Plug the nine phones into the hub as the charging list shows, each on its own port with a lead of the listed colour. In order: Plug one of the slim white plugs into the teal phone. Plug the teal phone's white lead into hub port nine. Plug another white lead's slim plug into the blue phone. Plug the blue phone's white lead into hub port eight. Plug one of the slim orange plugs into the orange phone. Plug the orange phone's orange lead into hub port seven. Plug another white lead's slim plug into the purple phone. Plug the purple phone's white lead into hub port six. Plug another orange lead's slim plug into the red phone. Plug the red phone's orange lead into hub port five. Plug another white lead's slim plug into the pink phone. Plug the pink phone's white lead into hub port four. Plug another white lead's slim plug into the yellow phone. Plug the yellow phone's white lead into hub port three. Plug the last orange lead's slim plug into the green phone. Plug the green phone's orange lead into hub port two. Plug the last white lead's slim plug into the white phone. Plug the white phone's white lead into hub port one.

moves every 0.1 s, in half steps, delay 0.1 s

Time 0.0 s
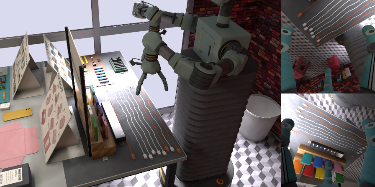C536 R528692617500600500527500404142t500418647i571541647m429541647e511650683 L521692539500600500473500596142t500582647i571459647m429459647e569644489

R503498501 L503498501
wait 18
R503502501 L503502501
R503516501e500520500 L503516501e497520503
R503536501e500540500 L503536501e497540503
R503556501e500558500 L503556501e496558501
R502564499e500564500 L502564499e496564501
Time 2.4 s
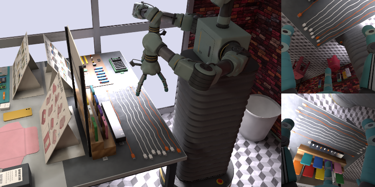C536 R528696617500600500527500404142t500418647i571541647m429541647e511655683 L521696539500600500473500596142t500582647i571459647m429459647e569649489

R502562499e500562500 L502560499e498562501
R503560501e500564500 L503560501e498562501
R503554501e500558500 L503552501e497558503
R503538501e502546499 L503538501e497548505
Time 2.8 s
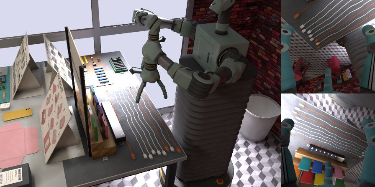C536 R528706617500600500527500404142t500418647i571541647m429541647e511665683 L521706539500600500473500596142t500582647i571459647m429459647e569659489

R503520501 L503520501
hold
hold
hold
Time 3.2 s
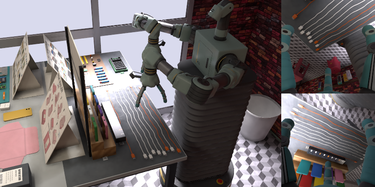C536 R528710617500600500527500404142t500418647i571541647m429541647e512668683 L521710539500600500473500596142t500582647i571459647m429459647e569662489

hold
Rt500502500i498499500m502499500 Lt500497500i498501500m502501500
Rt500511500i491495500m509495500 Lt500489500i490506500m510506500
Rt500512500i490494500m510494500 Lt500488500i490506500m510506500
Rt500510500i491495500m509495500 Lt500490500i490506500m510506500
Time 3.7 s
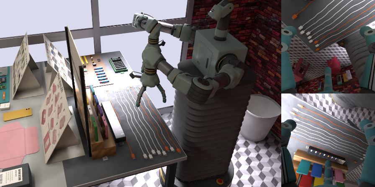C536 R528710617500600500527500404134t500425647i565538647m435538647e512668683 L521710539500600500473500596134t500575647i565463647m435463647e569662489

Rt500507499i491495499m509495499 Lt500493500i491505500m509505500
Rt500506500i491495500m509495500 Lt500494500i490506500m510506500
Rt500505500i491495500m509495500 Lt500495500i490505500m510505500
Rt500506500i490494500m510494500 Lt500494500i491505500m509505500
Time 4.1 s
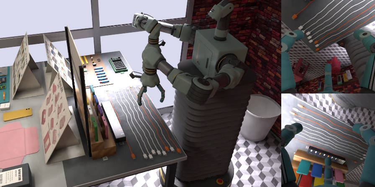C536 R528710617500600500527500404110t500435647i554531647m446531647e512668683 L521710539500600500473500596109t500565647i553469647m447469647e569662489

Rt500507500i490494500m510494500 Lt500493500i490506500m510506500
Rt500508500i490494500m510494500 Lt500492500i490506500m510506500
Rt500508500i490494500m510494500 Lt500492500i490506498m510506498
Rt500508500i490494500m510494500 Lt500492500i490506493m510506493
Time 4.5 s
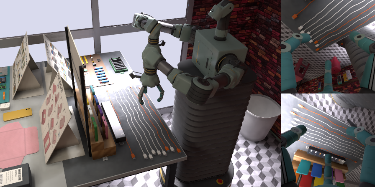C536 R528710617500600500527500404087t500443647i542524647m458524647e512668683 L521710539500600500473500596086t500556647i542476647m458476647e569662489

Rt500508500i490494500m510494500 Lt500492500i490506489m510506489
Rt500508500i489494500m511494500 Lt500492500i490506488m510506488
Rt500511500i489494500m511494500 Lt500489494i490505492m510505492
Rt500512500i489494500m511494500 Lt500488490i491505496m509505496
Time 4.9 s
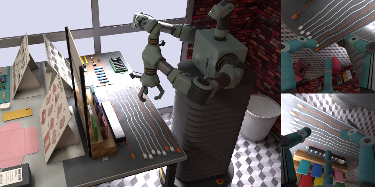C536 R528710617500600500527500404058t500455647i529517647m471517647e512668683 L521710539500600500473500596055t500544646i527484634m473484634e569662489

Rt500512500i495497500m505497500 Lt500488488i491505499m509505499
Rt500512500i495497500m505497500 Lt500488491i490506500m510506500
Rt500513500i497498500m503498500 Lt500491495i495503500m505503500
Rt500502499i495497498m505497498 Lt500493498i496503500m504503500
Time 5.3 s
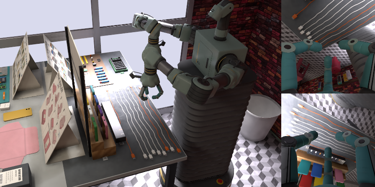C536 R528710617500600500527500404037t500471647i522513647m478513647e512668683 L521710539500600500473500596029t500529633i517490633m483490633e569662489

Rt500510496i484491493m516491493 Lt500495499
Rt500502500i499499500m501499500 Lt500495500
Rt500511497i491495496m509495496 Lt500493500
Rt500497502i507504503m493504503
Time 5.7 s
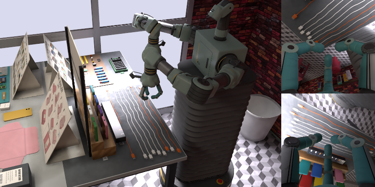C536 R528710617500600500527500404021t500478645i514508644m486508644e512668683 L521710539500600500473500596022t500522633i515492633m485492633e569662489

Rt500499501 Lt500499499i499500499m501500499
Rt500497502 Lt500498498i495502497m505502497
Lt500499500i499501499m501501499
Lt500497499i496502498m504502498
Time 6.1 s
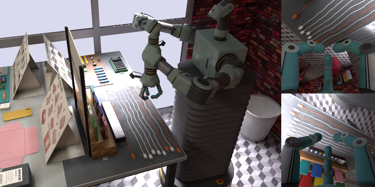C536 R528710617500600500527500404029t500477646i519511646m481511646e512668683 L521710539500600500473500596016t500518632i513493631m487493631e569662489

Lt500499501i502499501m498499501
hold
Lt500500501
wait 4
R504496501 L505496503
hold
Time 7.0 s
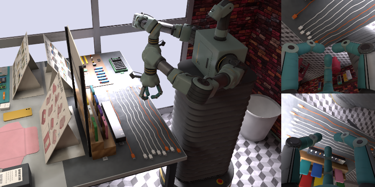C536 R528710617500600500527500404029t500477646i519511646m481511646e512668683 L521710539500600500473500596018t500517633i514492632m486492632e569662489

hold
hold
L503496501
hold
R503498501
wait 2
R504498501499498498500
R506500500497494499500
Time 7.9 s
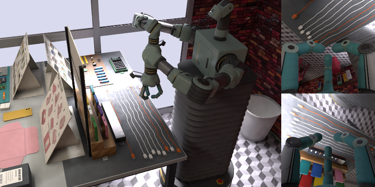C536 R528710617500600500527500404029t500477646i519511646m481511646e512668683 L521710539500600500473500596018t500517633i514492632m486492632e569662489

R508500500496490495500e502500506
R512502498496486493500e501502510
R516502497493484492500e502500514
R520502496490480488500e504502513
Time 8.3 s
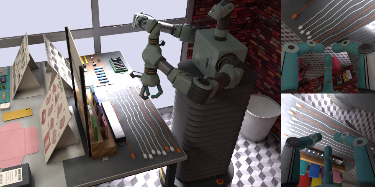C536 R530710617503600498532497405029t500477646i519511646m481511646e512668684 L521710539500600500473500596018t500517633i514492632m486492632e569662489

R524502495490476486500e503504518
R525502494486472483500e505504524
R531500491482470483500e506502521
R534498489479468479500e508502525
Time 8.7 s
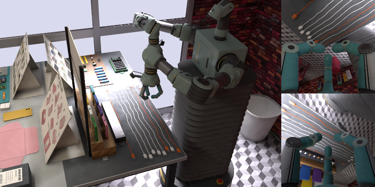C536 R533711616511599493544489411029t500477646i519511646m481511646e513668687 L521710539500600500473500596018t500517633i514492632m486492632e569662489

R540496486474466477500e508506527
R543494483470466476500e509508531
R546488480465466473500e510510532
R547482477460468473500e511510536
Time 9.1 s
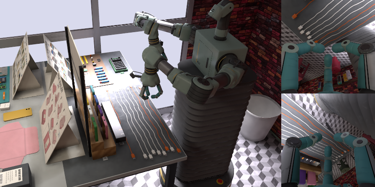C536 R539711613525595483557471423029t500477646i519511646m481511646e514669691 L521710539500600500473500596018t500517633i514492632m486492632e569662489

R549474475456470472500e513506536
R547466471449474472500e516504539
R544456466445478471500e516506539
R538446461439484473500e517512543
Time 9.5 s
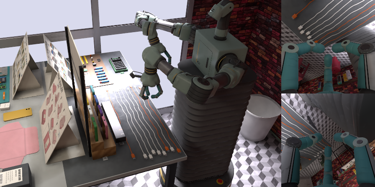C536 R547706608543584467562446443029t500477646i519511646m481511646e516669697 L521710539500600500473500596018t500517633i514492632m486492632e569662489

R531436457435490474500e518508538
R518428457432498475500e521508542
R503420455430506478500e522510544
R486414456429516480500e524510543
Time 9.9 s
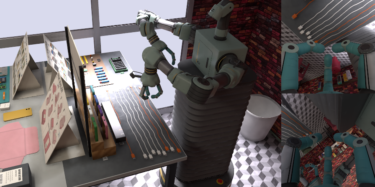C536 R552696601556561444555422470029t500477646i519511646m481511646e519670704 L521710539500600500473500596018t500517633i514492632m486492632e569662489

R466410458430526484500e524514545
R445410463431536488500e526514544
R422414470436546490500e528512544
R397422479441556493500e530512543
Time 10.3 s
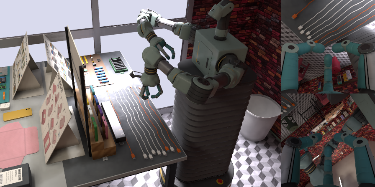C536 R546681593551530419545411496029t500477646i519511646m481511646e524671711 L521710539500600500473500596018t500517633i514492632m486492632e569662489

R376432490448566495500e531514547
R358448506458574498500e532514542
R344468523468582499500e533516546
R335490543481586500500
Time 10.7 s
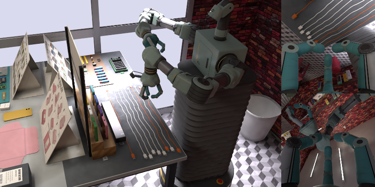C536 R529671591525506403543410506029t500477646i519511646m481511646e528672717 L521710539500600500473500596018t500517633i514492632m486492632e569662489

R332510560492588496500e533514538
R337530575502586493500
R346548585513584488500
R359560594522580483500e524504524
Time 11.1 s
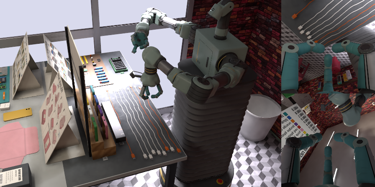C536 R502670598480497402542410494029t500477646i519511646m481511646e533674724 L521710539500600500473500596018t500517633i514492632m486492632e569662489

R387564594526570475500e520498519
R413568590528562468500e514496512
R435568581529554464500e506496505
R457560570527546460500e500490500
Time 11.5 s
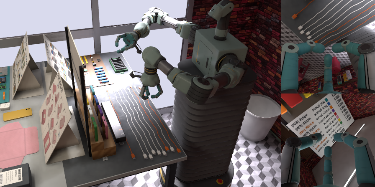C536 R480681613444513418524408469029t500477646i519511646m481511646e537674728 L521710539500600500473500596018t500517633i514492632m486492632e569662489

R475556560524538457500e497486497
R493552550522532456500e493486492
R507548542522528456500e491482490
R519542536520522456500e490484488
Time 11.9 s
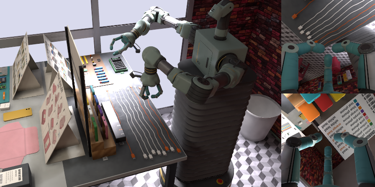C536 R473693625433540438491412453029t500477646i519511646m481511646e538672728 L521710539500600500473500596018t500517633i514492632m486492632e569662489

R528538531520518456500e487486485
R537532526520514456500e487484485
R543528522521510458500e487482485
R548526521522508462500e486482483
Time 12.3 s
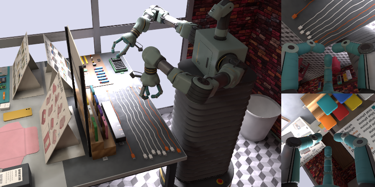C536 R478700631439562450466423446029t500477646i519511646m481511646e537670726 L521710539500600500473500596018t500517633i514492632m486492632e569662489

R551520522520506464500e490484486
R555518521519502467500e492484488
R554512519519500467500e490488488
R553510517518498469500
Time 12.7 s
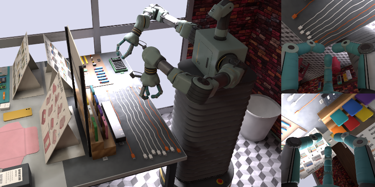C536 R484704634450576458452435440029t500477646i519511646m481511646e536668725 L521710539500600500473500596018t500517633i514492632m486492632e569662489

R551506516516496472500
R548504514516496476500
R546500515516496478500e493488492
R544500514515494481500e490496488
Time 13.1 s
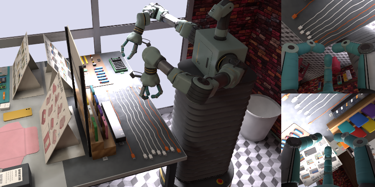C536 R493706637463586465444449434029t500477646i519511646m481511646e535665724 L521710539500600500473500596018t500517633i514492632m486492632e569662489

R539496511513494481500
R535496510510494484500
R528496508509496487500
R525496507507496489500
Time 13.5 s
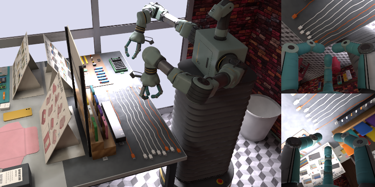C536 R500706640474592471442461429029t500477646i519511646m481511646e535664723 L521710539500600500473500596018t500517633i514492632m486492632e569662489

R520496504
R516498504505498494500
R509498501
hold
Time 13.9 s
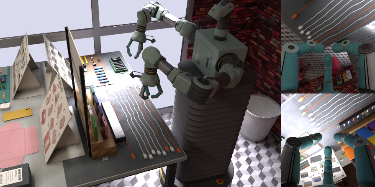C536 R502706641478594473441465427029t500477646i519511646m481511646e535663723 L521710539500600500473500596018t500517633i514492632m486492632e569662489

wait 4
R504496499
hold
hold
L503498503500496500500
L503500510500488500500
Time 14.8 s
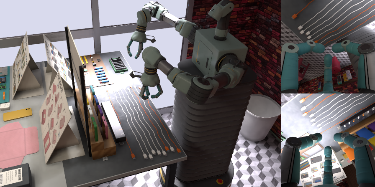C536 R503706641479594474441466427029t500477646i519511646m481511646e535663723 L521710539500600500473500596018t500517633i514492632m486492632e569662489

L505502522500476500500
L504506534500464500500
L505508549500448500500
L506510561500436500500
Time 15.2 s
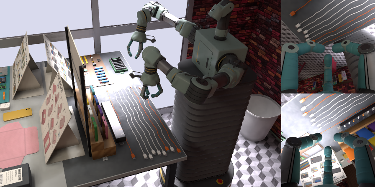C536 R503706641479594474441466427029t500477646i519511646m481511646e535663723 L521711543500600500460500592018t500517633i514492632m486492632e566664491

L507512569500424500500
L507514577501418502500
L506514580500414500500
L506514582500414500500e448542556
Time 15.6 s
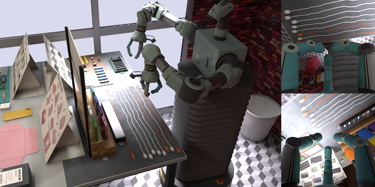C536 R503706641479594474441466427029t500477646i519511646m481511646e535663723 L522713554500600500427500569018t500517633i514492632m486492632e559668498

L506514580500414500500
L506514580500412500500
L506514580500412500500
L508514579501412502500
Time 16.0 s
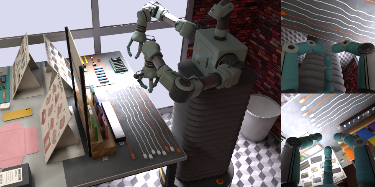C536 R503706641479594474441466427029t500477646i519511646m481511646e535663723 L522715565500600500406500534018t500517633i514492632m486492632e553673505

L508516579501412502500
L508516579501412502500e463528570
L506514580500412500500e466520571
L506514580500412500500e467514571
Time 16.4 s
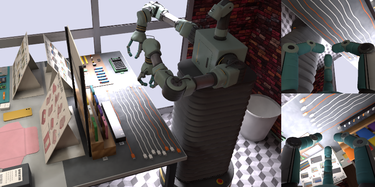C536 R503706641479594474441466427029t500477646i519511646m481511646e535663723 L523718580500600500402500480018t500517633i514492632m486492632e545679518

L508514579500414500500e471512570
L508514579500414500500e475516568
L507514577501416502500e477510568
L506514574501418502500e480508565
